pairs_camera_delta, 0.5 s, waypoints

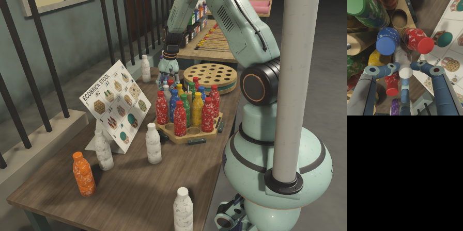R -36 -134 1224, -12 82 56, -94 -28 21, 26, tips 0 -21 145, 19 11 145, -17 10 146. Base. Camera 724, -4 -84 -54

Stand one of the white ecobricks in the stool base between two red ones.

position x=+0 y=+2 z=+0 grip=+5 thumb thumb_x=+0 thumb_y=-3 thumb_z=+0 index index_x=+2 index_y=+1 index_z=+0 middle middle_x=-2 middle_y=+2 middle_z=+0 | base forward=+0 left=+0 turn_left=+0.0
